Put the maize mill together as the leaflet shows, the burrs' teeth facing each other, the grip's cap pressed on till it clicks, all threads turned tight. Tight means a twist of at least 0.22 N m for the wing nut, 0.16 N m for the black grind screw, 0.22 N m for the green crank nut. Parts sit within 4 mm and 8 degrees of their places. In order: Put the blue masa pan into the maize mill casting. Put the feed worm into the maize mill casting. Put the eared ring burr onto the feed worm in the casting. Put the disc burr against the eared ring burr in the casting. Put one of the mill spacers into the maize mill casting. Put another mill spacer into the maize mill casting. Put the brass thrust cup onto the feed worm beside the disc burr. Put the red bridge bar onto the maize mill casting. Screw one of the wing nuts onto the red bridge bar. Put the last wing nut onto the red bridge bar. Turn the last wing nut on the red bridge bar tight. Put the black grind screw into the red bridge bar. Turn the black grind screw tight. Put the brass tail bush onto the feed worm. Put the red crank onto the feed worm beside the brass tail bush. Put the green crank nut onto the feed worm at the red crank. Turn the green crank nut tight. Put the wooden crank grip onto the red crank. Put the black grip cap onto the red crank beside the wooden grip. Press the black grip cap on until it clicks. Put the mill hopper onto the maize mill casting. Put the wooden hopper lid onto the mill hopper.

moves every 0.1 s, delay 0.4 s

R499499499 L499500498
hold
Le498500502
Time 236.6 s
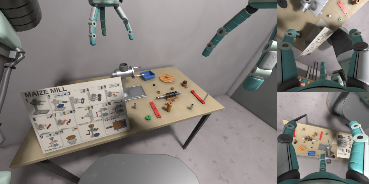C540 R556522301500600500400500501142t500418647i571541647m429541647e611491268 L473522361500600500600500499142t500582647i571459647m429459647e448493302

hold
Re503497506 Le488494503
R498500498e505496507 Le486492504
Re506493508 L498500498e482488505
Re507493508 Le482488505
Re507492509 Le482488506
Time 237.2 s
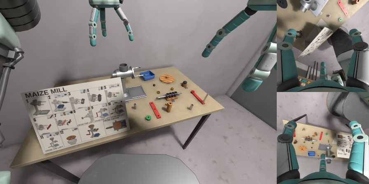C540 R556523301500600500400500501142t500418647i571541647m429541647e611492268 L473523361500600500600500499142t500582647i571459647m429459647e447493302

Re507491509 Le482488507
Re508490510 Le483487508
Re508489510 L499500498e483487508
Re508488509 Le484487508
Re507488509 Le485488509
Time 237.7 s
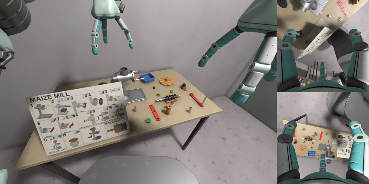C540 R556531301500600500400500501142t500418647i571541647m429541647e614496270 L473531361500600500600500499142t500582647i571459647m429459647e439496303

Re506488509 Le487488509
Re506488509 Le488488508
Re506488508 Le490489508
Re505488508 Le491490508
Re504489507 Le493491507
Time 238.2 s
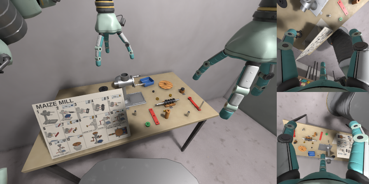C540 R555542301500600500400500501142t500418647i571541647m429541647e617503274 L473542361500600500600500499142t500582647i571459647m429459647e432501306

Re503491507 Le494492507
R499498499e503492506 L499498498e496493506
Re502493505 Le497495505
hold
Re501496503 Le500498503
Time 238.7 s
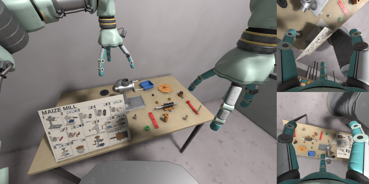C540 R555553301500600500400500501142t500418647i571541647m429541647e619508276 L473553361500600500600500499142t500582647i571459647m429459647e426506309

hold
hold
hold
hold
hold
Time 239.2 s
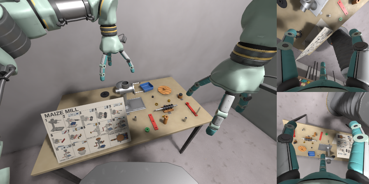C540 R555558301500600500400500501142t500418647i571541647m429541647e621510278 L473558361500600500600500499142t500582647i571459647m429459647e424509310

L497500489
L495503477
R499498498 L491506462
L489507451
L487509445
L487509443
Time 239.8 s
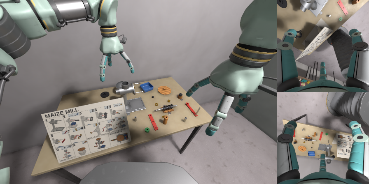C540 R555559301500600500400500501142t500418647i571541647m429541647e621511278 L473559360500600500600500499142t500582647i571459647m429459647e423509310

L487510443
L489509445
L491508454
L493506465
L495503479
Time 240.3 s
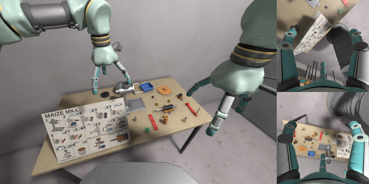C540 R556558301500600500400500501142t500418647i571541647m429541647e621510278 L469562342500600500600500499142t500582647i571459647m429459647e409510305

hold
hold
hold
hold
hold
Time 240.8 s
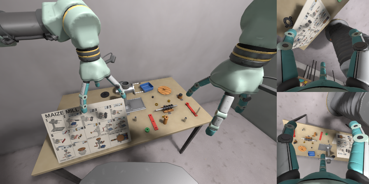C540 R556558301500600500400500501142t500418647i571541647m429541647e621511278 L465566324500600500600500499142t500582647i571459647m429459647e399512300

L500498498
L500497497
hold
hold
hold
R505506504500504500500t500504500i497498500m503498500 L499499499
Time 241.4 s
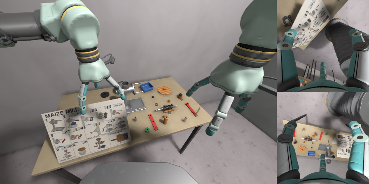C540 R556558301500600500400500501142t500418647i571541647m429541647e621510278 L465566323500600500600500499142t500582647i571459647m429459647e399512300

R511514510501509500500t500512500i490494500m510494500
R518524518501515500500i490494500m510494500
R523531523501519500500t500510499i491495499m509495499
R527535526501522499500t500507499i491495499m509495499
R528536527501523499500t500506500i490495500m510495500
R528536527501523499500t500505500i489494500m511494500
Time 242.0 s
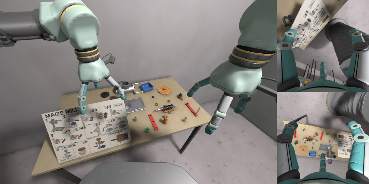C540 R557560302500600500400500505138t500423647i567538647m433538647e622512278 L465566323500600500600500499142t500582647i571459647m429459647e399512300

R527536526501522500500t500506500i489494500m511494500
R527536526501522500500t500507500i490494500m510494500
R527536526502522500500t500508500i490494500m510494500
R527537527502523499500t500509500i490494500m510494500
R527536527502523499500t500509500i490494500m510494500
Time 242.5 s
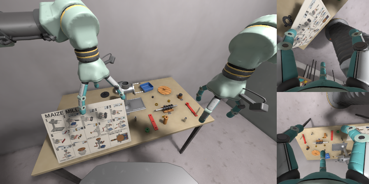C540 R568575314501600501406500535106t500436646i551530647m449530647e627522277 L465566323500600500600500499142t500582647i571459647m429459647e398512300

R527536527501522500500t500509500i490494500m510494500
R526535526501521500500t500511500i490494500m510494500
R522530521501518500500t500512500i496497500m504497500e500514505
R517522516502514499500t500512500i496497500m504497500
R509512509502509500500t500511500
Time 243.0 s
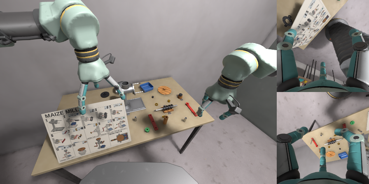C540 R580591325501600502423500564075t500448646i536521647m464521647e631533277 L465566323500600500600500499142t500582647i571459647m429459647e398512300

R503504504501504500500t500504499i491495498m509495498
R500500500t500502500i499500500m501500500
Rt500504499i494497498m506497498
Rt500512497i489494495m511494495
Rt500501500i501500500m500501500
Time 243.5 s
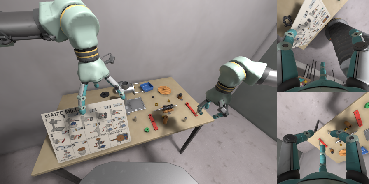C540 R589603334502600503441499581050t500465646i528516647m472516647e632539278 L465566323500600500600500499142t500582647i571459647m429459647e398512300

Rt500498501i506503502m494503502
Rt500495502
R498497498
R498496497
hold
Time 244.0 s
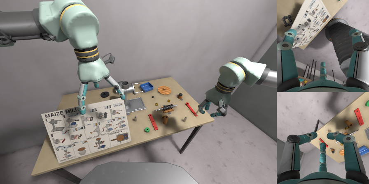C540 R589604335502600503442499582028t500474644i518510643m482510643e632539278 L465566323500600500600500499142t500582647i571459647m429459647e399512300

hold
R499498499
hold
hold
B500499502
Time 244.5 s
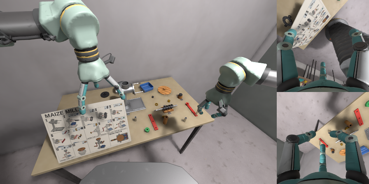C540 R589603334502600503442499581045t500469646i526515646m474515646e632539278 L465566323500600500600500499142t500582647i571459647m429459647e398512300

B502495508
B504489519
B506482531
B509475543
B511469553
B514465561
B515461568
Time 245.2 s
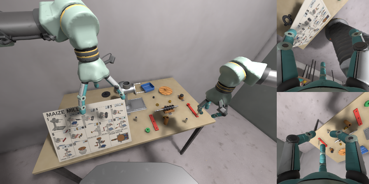C540 R589603335502600503442499581045t500469646i526515646m474515646e633539278 L465566323500600500600500499142t500582647i571459647m429459647e400512300

B517458575
B518455580
B519454582
B519453582
B519454581
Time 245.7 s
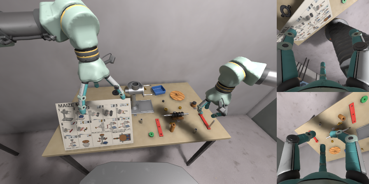C540 R589603335502600503442498581045t500469646i526515646m474515646e632539279 L465566323500600500600500499142t500582647i571459647m429459647e399512300

B518455578
B517458574
B515462568
B513466560
B511471551
